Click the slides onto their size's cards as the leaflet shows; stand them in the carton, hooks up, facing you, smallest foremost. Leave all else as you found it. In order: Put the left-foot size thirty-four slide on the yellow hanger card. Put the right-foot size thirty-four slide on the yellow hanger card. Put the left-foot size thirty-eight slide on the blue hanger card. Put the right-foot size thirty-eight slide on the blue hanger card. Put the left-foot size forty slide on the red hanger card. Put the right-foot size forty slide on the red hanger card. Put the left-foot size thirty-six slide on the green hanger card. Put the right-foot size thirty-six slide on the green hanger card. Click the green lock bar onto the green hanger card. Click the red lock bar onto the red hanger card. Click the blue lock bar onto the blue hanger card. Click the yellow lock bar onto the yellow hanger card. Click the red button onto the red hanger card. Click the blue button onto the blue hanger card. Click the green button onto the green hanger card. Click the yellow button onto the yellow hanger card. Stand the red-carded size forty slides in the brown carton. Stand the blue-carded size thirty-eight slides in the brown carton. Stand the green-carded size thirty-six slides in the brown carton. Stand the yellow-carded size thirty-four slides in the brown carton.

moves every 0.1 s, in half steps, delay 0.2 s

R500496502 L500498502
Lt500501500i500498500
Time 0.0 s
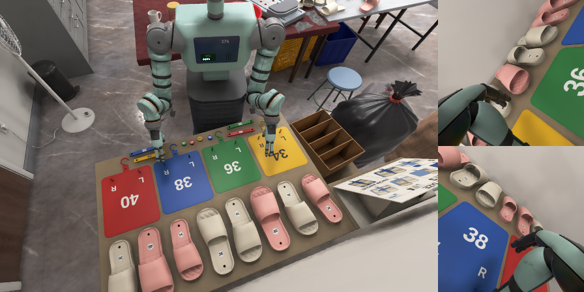C560 R443693352500600500508500400081t513490603i518589604m503590605e431700426 L555697363500600500492500600081t513510603i518411604m503410605e548701440

Lt500507497i500492496m500495498
Lt500513493i500486493m500489494
Lt499517489i500482487m500482488
Lt499514489i500485489m500487490
Lt499510492i500490492m500491493
Lt499505495i500495495m500494495
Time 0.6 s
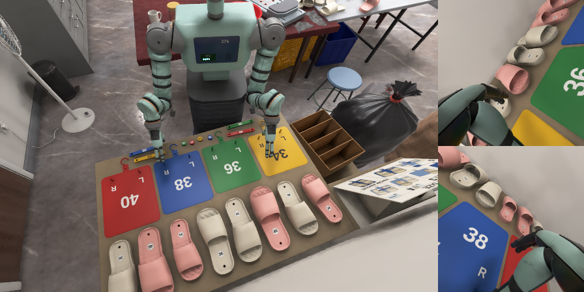C560 R443693352500600500508500400081t513490603i518589604m503590605e431700426 L555697363500600500492500600081t513522598i518400599m503401600e548701440

hold
hold
Rt500499500i500502500 Lt501500499
Rt500493497i500508496m500505498
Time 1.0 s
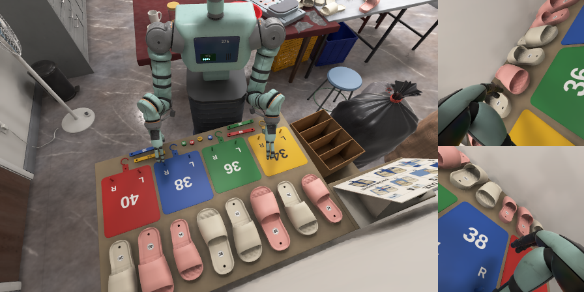C560 R443693352500600500508500400081t513490603i518589604m503590605e431700426 L555697363500600500492500600081t511531590i518391590m503390592e548701440

Rt499487493i500515491m500512493
Rt500483489i500521486m500516490 Lt501500500
Rt499485488i500516488m500516488
Ri500511490m500511491
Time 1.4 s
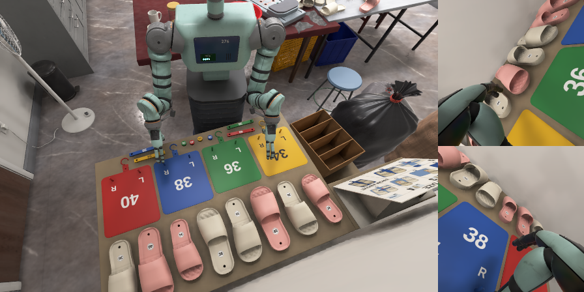C560 R443693352500600500508500400081t512481599i518596601m503597602e431700426 L555697363500600500492500600081t512531589i518390590m503389591e548701440

Ri500506493
Rt501498498i500502497
hold
L500496502e510502498
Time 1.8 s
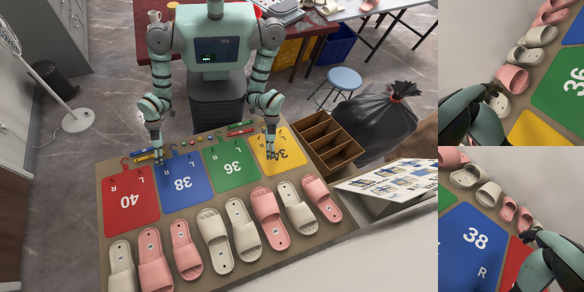C560 R443693352500600500508500400081t511469589i518611589m503610591e431700426 L555697363500600500492500600081t513531589i518390590m503389591e548701440

Le524502500
hold
hold
hold
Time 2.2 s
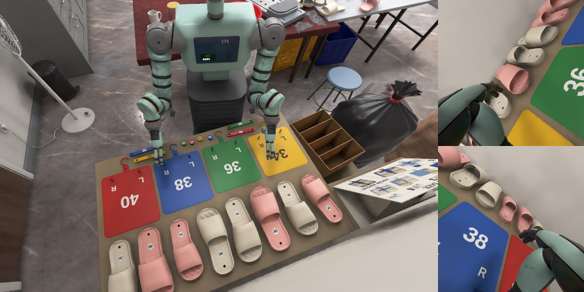C560 R443693352500600500508500400081t513469589i518610589m503610591e431700426 L555697363500600500492500600081t513531589i518390590m503389591e551701440

hold
B502499507
B507497522
B513495538
B518494551
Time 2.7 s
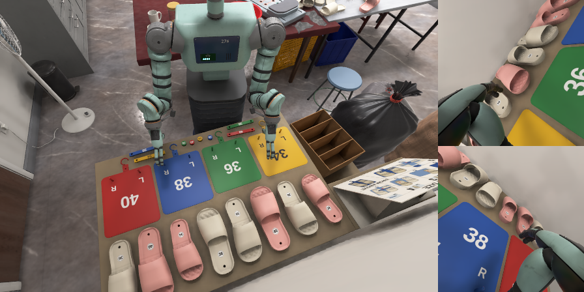C560 R443693352500600500509500400081t513469589i518610589m503610591e431700425 L556697363500600500491500600081t513531589i518390590m503389591e551701440

B520494558
B520494556
B517494547
B511496532
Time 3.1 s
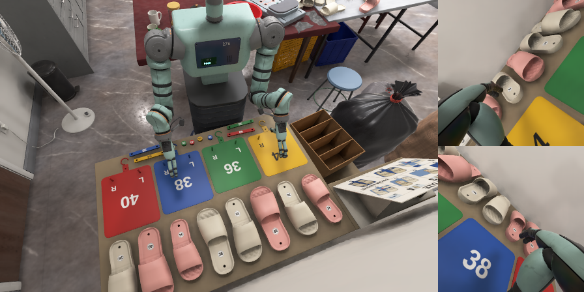C560 R459693337500600500523500403081t513469589i518610589m503610591e436700409 L568697365500600500477500597081t513531589i518390590m503389591e553701441

B505499514
hold
hold
hold
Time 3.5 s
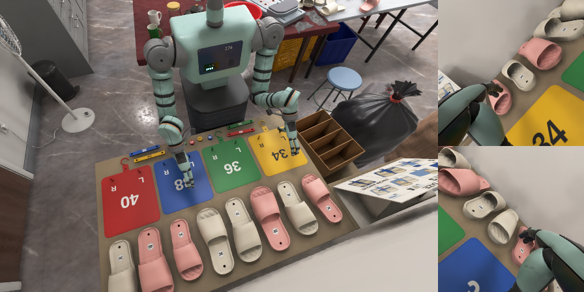C560 R471693329500600500533500405081t513469589i518610589m503610591e441700398 L577697367500600500467500594081t513531589i518390590m503389591e555701441

hold
R500480498t500502502i500497502m500497502e495494485 L516496479498498498500t500498503i500503503m500503503e539498493
R500460502t500508507i500491507m500492507e490486469 L533494459495496497500t500492507i500508507m500508507e581492487
R501454504t500511509i500488509m500488509e487482464 L545492445493496497500t500489509i500512509m500512509e607482483
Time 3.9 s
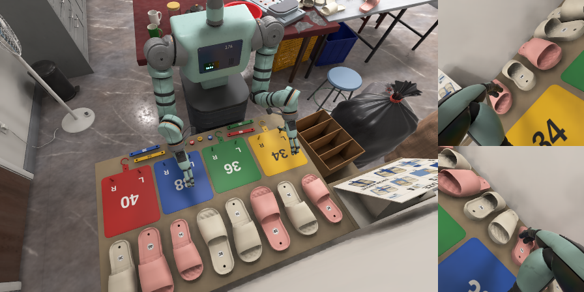C560 R471693329500600500533500405081t513469589i518610589m503610591e441700398 L577697368500600500467500595081t513531589i518390590m503389591e555701441

R501458504t500510508i500489509m500488509e487482464 L553490435491494497500t500490507i500513509m500513509e612470480
R500472502t500507505i500495504m500495504e494488477 L557490433489494498500i500510506m500511507e589466474
Rt500504502i500494503m500495503 L557490431489494498500t500496502m500506503e557466469
Rt500503501i500497501m500499500 L557488431489494496500t500496502i500504502m500504502e543466466
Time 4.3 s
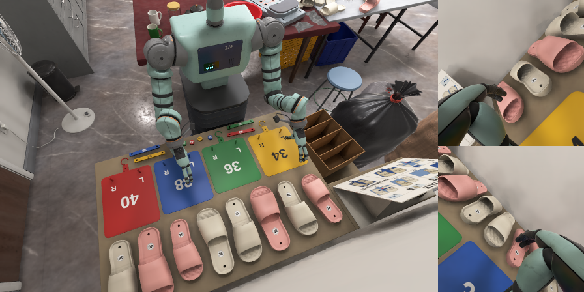C560 R471684329500600500532500405081t513478597i518600598m503600599e439696391 L587696355503600497464504593081t513522597i518401598m503400599e575697437

Rt500503501i500491504m500495502 L555488431489494496500t500495503e536464465
Rt500495497i500499501m500499501 L555490431489492496500t500498501i500503501m500503501
R500496502t501500500m500499501 L555490431489492496500t500489503i500512504m500507502
Rt500509503i500495502m500497501 L548490440489494496500t500503498i500500501m500500501
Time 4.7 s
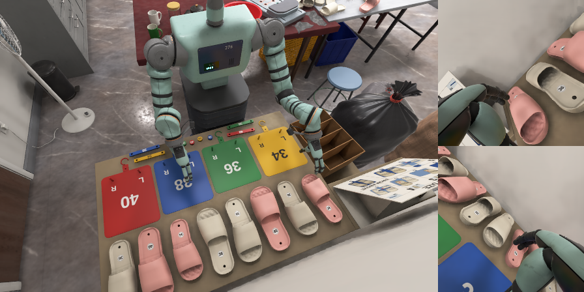C560 R471683329500600500532500405081t513483600i518594601m503596601e439696390 L599694340505599491460511591081t513516600i518407602m503407603e586689429

Rt500525506i500485503m500491501 L538490452491496497500t500494502i499500500m500501500
Rt500501500i500502499m500501500 L522492476493498497500t500503500i500495498m500497499
Rt500494498m500503499 L505494495t500501500i500497499m500498499
hold
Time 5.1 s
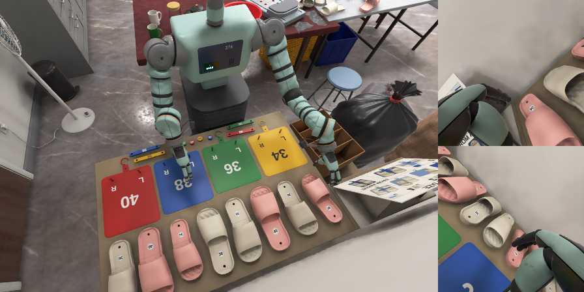C560 R471683329500600500533500405081t513490602i518588604m503592603e439696390 L610693326508599485456516588081t513513601i518410604m503409605e590682421

hold
Ri500501500 Li500501500
hold
R500496502
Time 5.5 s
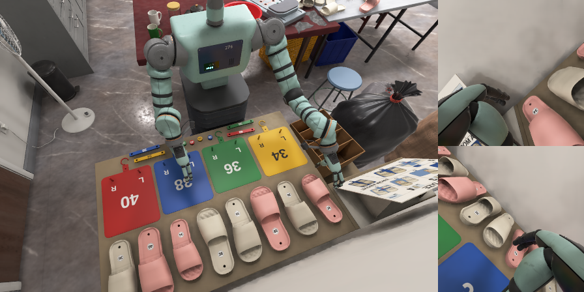C560 R471683329500600500533500405081t513485601i518594601m503595602e439696390 L611693325508598484456518588081t513513602i518407603m503408604e591681421

R501494504 L498494502
hold
R498496502
hold
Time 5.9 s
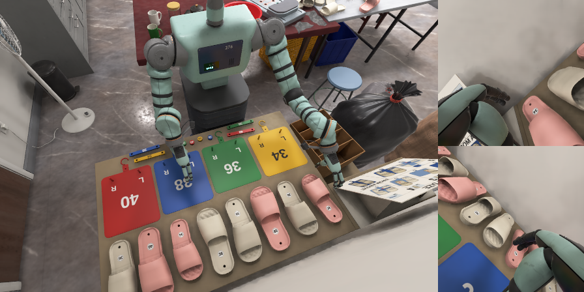C560 R472683329500600500533500405081t513484600i518595601m503595602e439696390 L611693325509598484456518588081t513514601i517408603m503408604e591681421

hold
R500502502 L500504502
R500516502e478514490 L500520502e489526494
R498534502e458528481 L498536502e479550487
R498548500502500500500e443532478 L498548500502500502500e479562485
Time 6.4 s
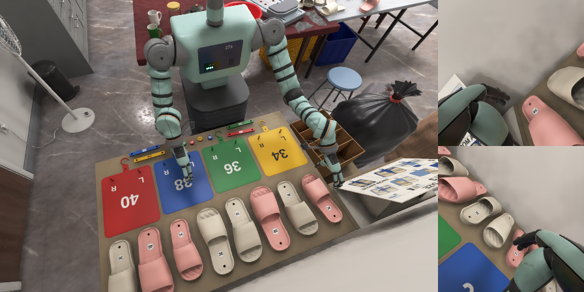C560 R472684329500600500532500405081t513484600i518595601m503595602e439696390 L611693325509598484456519588081t513514601i518408603m503408604e591681421

R500548498e424520473 L500546498e479558487
R500540500e411504467 L500540500e479558487
R499528504e398480455 L499526504498500498500e479556485
R499512506498500498500e395450448 L499510504e480546481
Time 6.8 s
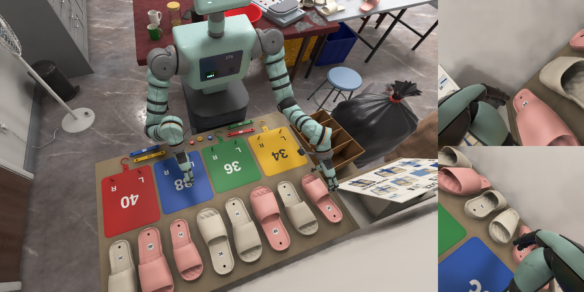C560 R472695329499600501532501405081t513484600i518595601m503595602e426702386 L611705325507599485456517588081t513514601i518408603m503408604e586694419

R499498504e422440461 L499496504e485520484
Re465462486 Le493500493
hold
hold
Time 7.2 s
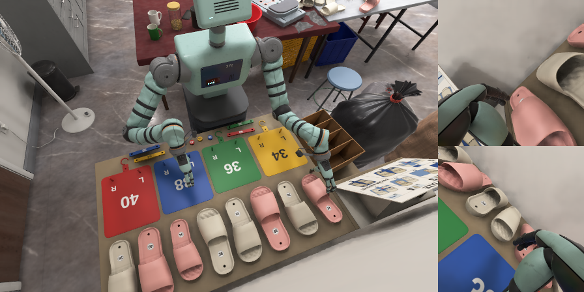C560 R471698329499600500532500405081t513484600i518595601m503595602e406693376 L611707325508598484456518588081t513514601i518408603m503408604e582703416

hold
Le517496503
L500498500e547490514
Le571480522
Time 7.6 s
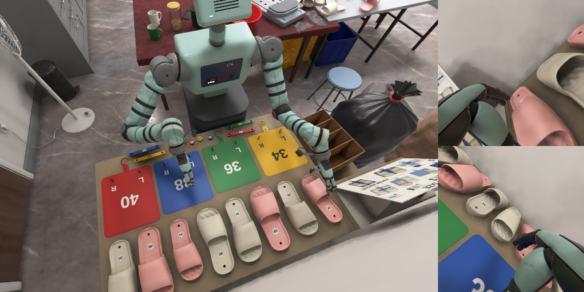C560 R471698329500600500532500405081t513484600i518595601m503595602e405692376 L611707325508598484456518588081t513514601i518408603m503408604e582703416

Le579470522
Le579460520
Le574452517
Le557456512
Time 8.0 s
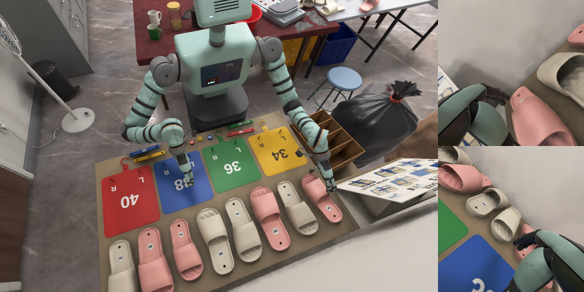C560 R472698329500600500532500405081t513484600i518595601m503595602e405692376 L611707325509598484456518588081t513514601i518408603m503408604e595699420

hold
hold
hold
L507516484
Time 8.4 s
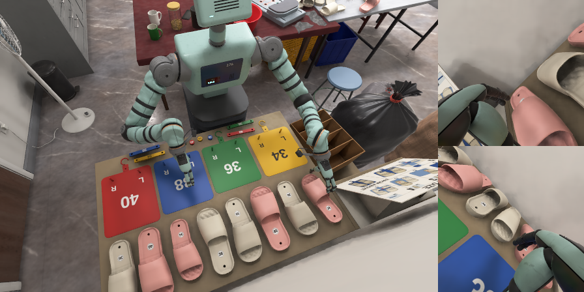C560 R472698329500600500532500405081t513484600i518595601m503595602e405692376 L611707325509598484456518588081t513514601i518408603m503408604e606691423

L515536471498500500500
L512544477
L503542493
L498522502
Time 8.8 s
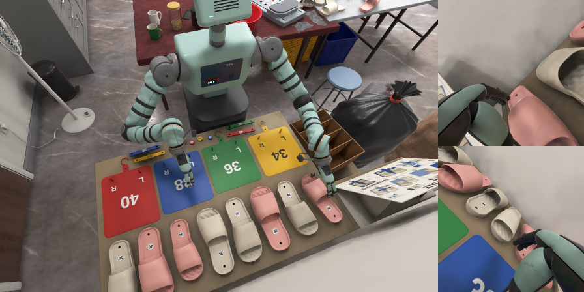C560 R472698329500600500532500405081t513484600i518595601m503595602e405692376 L613713321508598483456518588081t513514601i518408603m503407604e605691421

L499504504
hold
L500498502t500498501i500503501m500502501
Lt500493503i500508503m500508502
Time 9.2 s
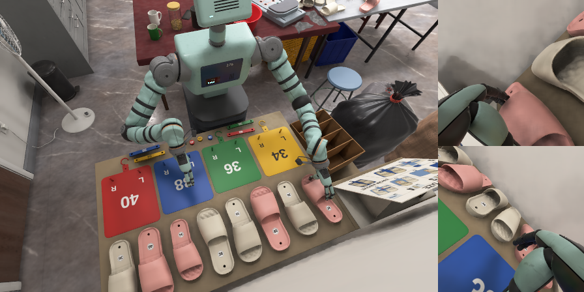C560 R472698329500600500532500405081t513484600i518595601m503595602e405692376 L613717321508598483456519588081t513514601i518408603m503407604e604692422

Lt500489503i500511502m500512501
Lt500490503m500511501
Lt500492501i500509500m500511500
Lt500507498i500500501m500512500
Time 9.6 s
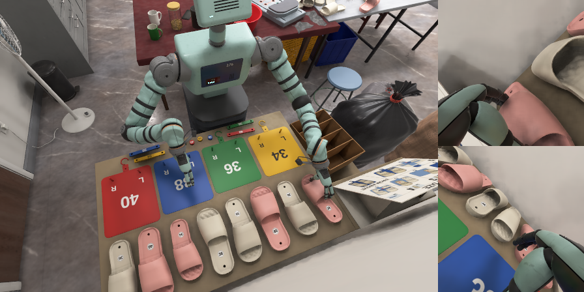C560 R472698329500600500532500405081t513484600i518595601m503595602e405692376 L613718321508598483456519588077t513507604i517417605m503416605e604692422

Lt500496501i500510501m500506500
Lt500476503i500520499m500507499
Lt502455501i500530497m500509499
Lt502449497i500528495m500512498
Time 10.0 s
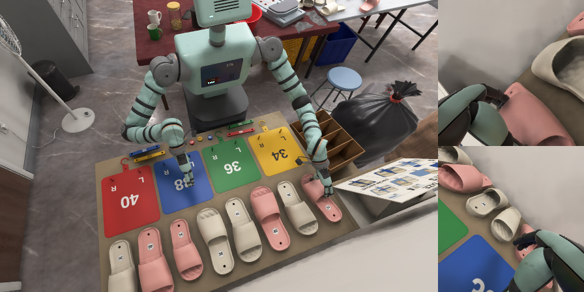C560 R472698329500600500532500405081t513484600i518595601m503595602e405692376 L613717321508598483456519588071t513508604i517423606m503426605e604692422

Lt503449496i499528496m500514498
Lt503451495m500514498
Lt503452495
Li500528496
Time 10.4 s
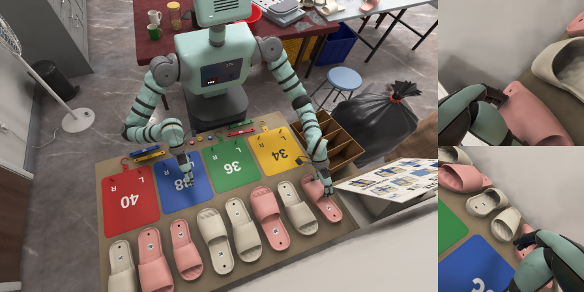C560 R471698330500600500532500405081t513484600i518595601m503595602e405692376 L613717321508598484456518588064t512505605i518427604m504428605e604692422

hold
L500494502
L500468502
L500436502e512478490
L499410504498502500500t505453495m500508498
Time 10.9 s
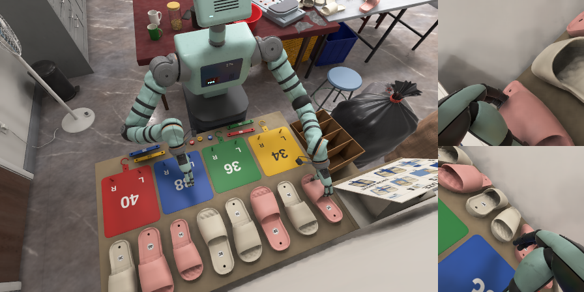C560 R471698329500600500532500405081t513484600i518595601m503595602e405692376 L613717321508598484456518588064t512505605i518428605m504429605e604692421

L493400507500506500500
L485418517500518500500
L474444527500530500500
L472470534500536500500
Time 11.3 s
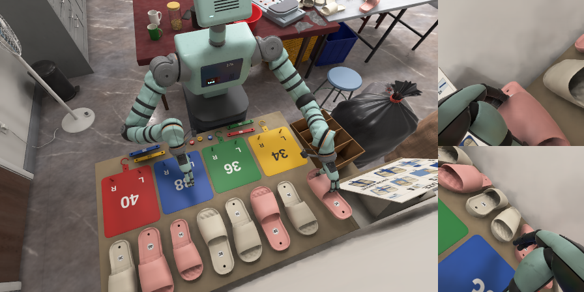C560 R472698329500600500532500405081t513484600i518595601m503595602e405692376 L612700321508598483458519589062t512504605i519428605m504431604e607686419

L472488534500538500500
L471494532500538500500
L472496534500538502500t506453496m499508500
L470498534500538502500
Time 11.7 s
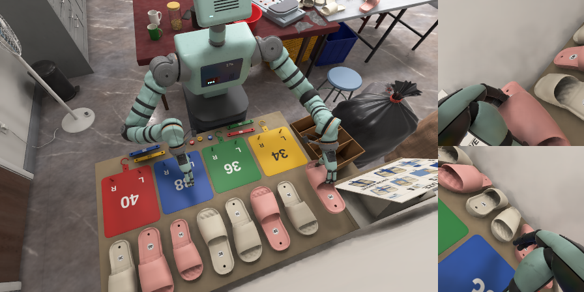C560 R472698329500600500532500405081t513484600i518595601m503595602e405692376 L606692327504598481481519596062t512504605i519428605m504431604e612685424

L471498532500536502500
L469498532500536502500
L470498534500538500500
L471498532500538500500
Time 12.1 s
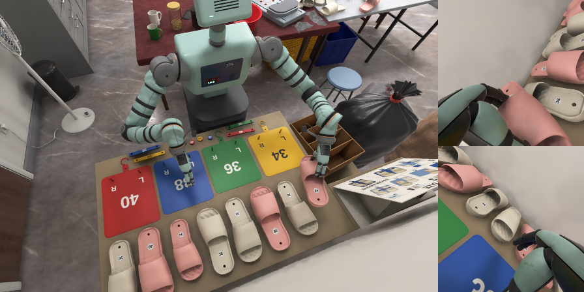C560 R472698329500600500532500405081t513484600i518595601m503595602e405692376 L600692334498598481509519598062t514504605i519428604m503431605e615685430

L471498532500538502500
L471498532500538502500
L469498532500538502500
L469498532502536502500e500502502
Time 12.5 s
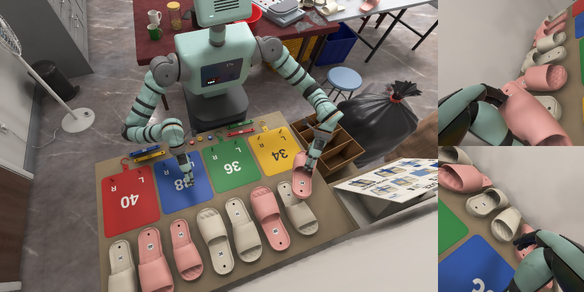C560 R472698329500600500532500405081t513484600i518595601m503595602e405692376 L593692341493598482536519591062t514504605i518428604m503432605e617685434

L471498532502536500500e498502498
L471498532500538500500t502454496i498527496m500508499
L469498532500538502500
L469498532500538502500
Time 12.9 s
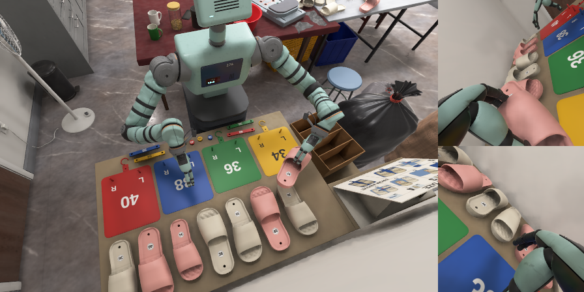C560 R472698329500600500532500405081t513484600i518595601m503595602e405692376 L587692347489598485560518578062t514504605i518428604m503432605e618685435

L469498532500538500500
L469498532500536500500
L469498532502536502500
L471502532502538502500
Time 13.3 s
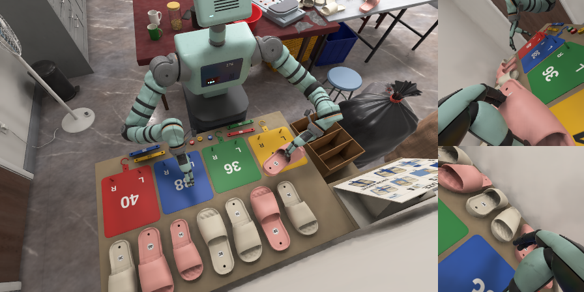C560 R472698329500600500532500405081t513484600i518595601m503595602e405692376 L580692354485598489579519558061t514504605i516429604m503432605e618684435

L471510530500536502500t501454496
L470532528500534500500e484522493
L476556525500530500500
L486576515
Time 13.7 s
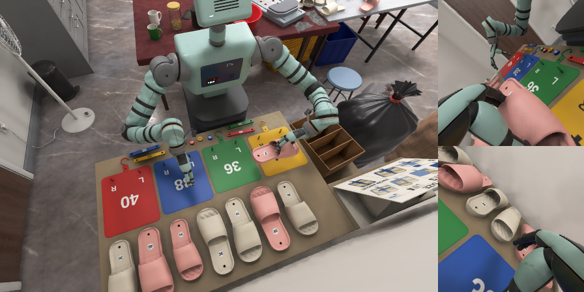C560 R472698329500600500532500405081t513484600i518595601m503595602e405692376 L573694361482598494592519534061t514504605i516429604m503432605e618683434

L495586507502504500500
L499570504500502500500t501454496
L498544502
L498518502
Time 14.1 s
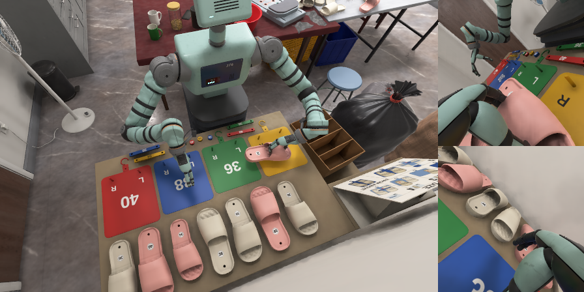C560 R472698329500600500532500405081t513484600i518595601m503595602e405692376 L570710364482598497596519521061t513504605i516429604m503432605e613692436

L500506502
hold
L502504502
Lt501466499i501519498m500505499
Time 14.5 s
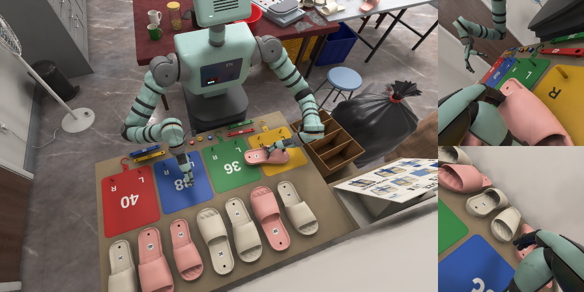C560 R471698330500600500532500405081t513484600i518595601m503595602e405692376 L570716364483598496596518521061t512504605i516429604m503432605e611694437

Lt500488502i500507500m500502500
L502504502t500501500i499500500m500499500
R500496502 Lt500501500i499499500
L500502502t501500500i500499500m500498500
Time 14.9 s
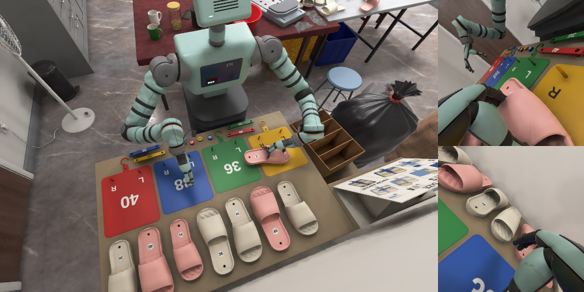C560 R471698329500600500532500405081t513484600i518595601m503595602e405692376 L570716364483599496596517521063t512506604i517428604m504432605e611694437

Lt500499500i500499500m500497500
Lt500502499i500494500m500493500
Lt501509495i501485500m500482500
Lt502515492i501478496m500480499
